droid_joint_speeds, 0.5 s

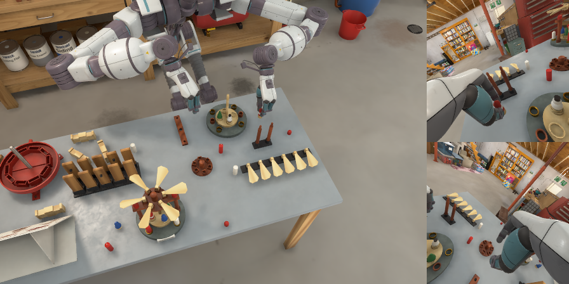R joints 126 62 -69 128 71 -86 58, 657 -204 273, 5 1 -100, 99 10 5, 22, tips 21 29 153, 23 87 155, 9 54 93. L joints 106 55 -70 128 48 -75 70, 694 123 113, 9 -15 -98, -99 8 -10, 3, tips 21 -42 153, 24 -74 155, 9 -56 79. Torso joints 324. Base. Camera 1475 -479 1299, -50 23 -83, 42 91 0

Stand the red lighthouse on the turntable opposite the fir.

[0.00, 0.00, 0.00, 0.00, 0.00, 0.00, 0.00, 0.81, 0.000, 0.000, 0.000, 0.000, 0.000, 0.000, 0.000, 0.000, 0.000, 0.00, -0.26, -0.09, 0.24, -0.16, -0.30, 0.33, 1.00, 0.000, 0.000, 0.000, 0.000, 0.000, 0.000, 0.000, 0.000, 0.000, 0.000, 0.000, 0.000, 0.000]
